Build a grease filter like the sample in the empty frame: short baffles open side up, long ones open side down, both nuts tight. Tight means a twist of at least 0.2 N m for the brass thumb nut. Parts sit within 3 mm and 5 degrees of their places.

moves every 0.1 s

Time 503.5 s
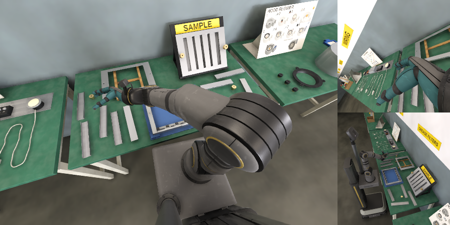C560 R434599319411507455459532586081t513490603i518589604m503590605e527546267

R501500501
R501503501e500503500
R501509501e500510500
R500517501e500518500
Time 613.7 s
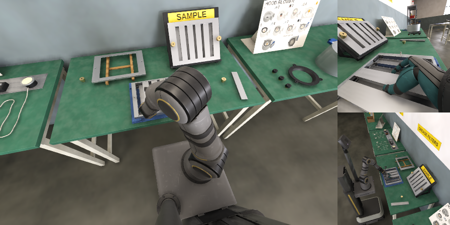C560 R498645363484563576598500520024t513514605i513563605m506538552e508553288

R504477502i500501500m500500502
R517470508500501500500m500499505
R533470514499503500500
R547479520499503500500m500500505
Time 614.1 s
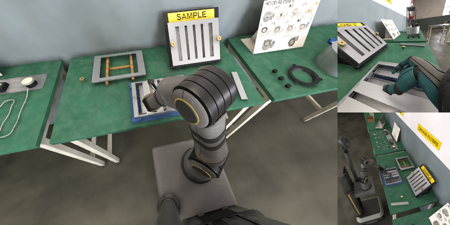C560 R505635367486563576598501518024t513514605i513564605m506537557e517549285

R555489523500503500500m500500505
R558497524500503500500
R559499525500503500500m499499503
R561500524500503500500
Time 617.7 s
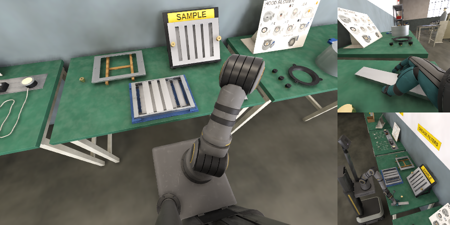C560 R608650384498564577600500502029t512511605i513568605m505536563e547561312

Rt500506500i500495500
hold
Rt500505500i500495500
Rt500504500i500495500
Rt500501500i500495500
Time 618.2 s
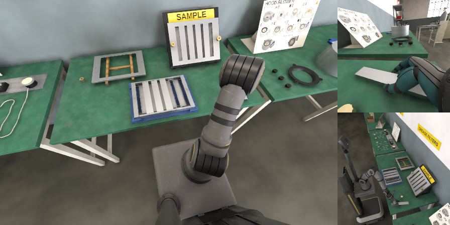C560 R608650384498564577600500502021t513516605i513562606m505536563e547561312

Rt500503499i500496499m500500499
Rt501508498i501492498m500500498
R500499500t501513497i501488497m500500497
R500491500i501489498
R500480500t501513498i501488498m500500497
R500469500
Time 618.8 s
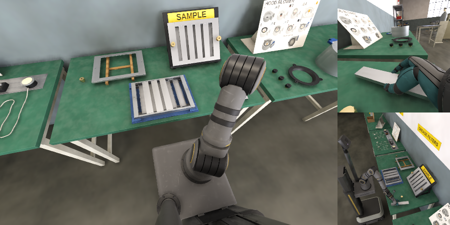C560 R608647383498564577600500502019t513518604i513561605m505536559e546560310

R500463500t501512498m500500497
R500463500
R499469501
R500481500m500500497
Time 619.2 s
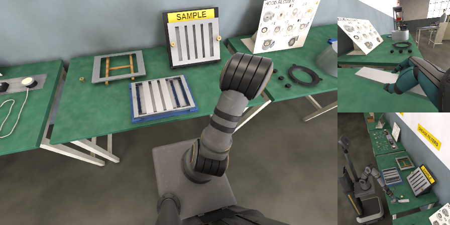C560 R608634383498564577600500502019t513518604i512561605m505536557e543554302

R500491501
hold
hold
R500500500m500501499
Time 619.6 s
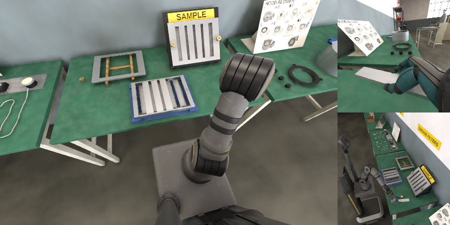C560 R608632384498564577600500502019t513518604i512561605m505536554e542554301

hold
hold
hold
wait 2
R500500500 B500503500
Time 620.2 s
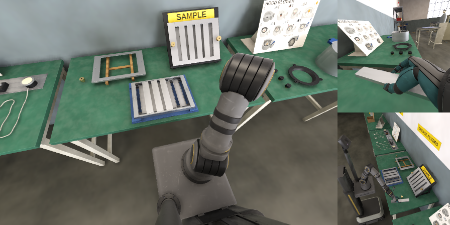C560 R608632383498564577600500502019t513518604i512561605m505537553e542554301

B501509500
B502519500
B502529500
B503539500
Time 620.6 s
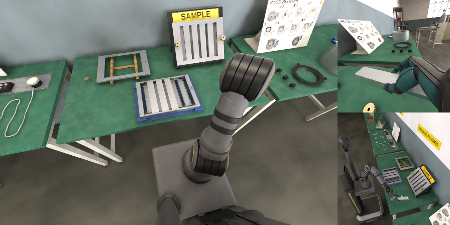C560 R608633383498564577600500502019t513518604i512561605m505537553e544554301

R498499500 B504547500
B504555501
B504560501
B505565500
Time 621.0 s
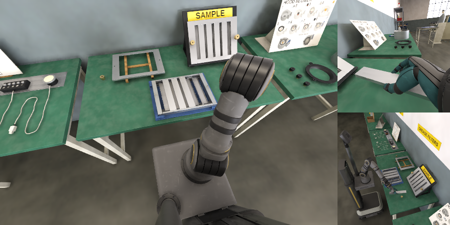C560 R608632384498564577600500502019t513518604i512561605m505537553e546554302

B506567500
B506569500
B505568500
B505566501
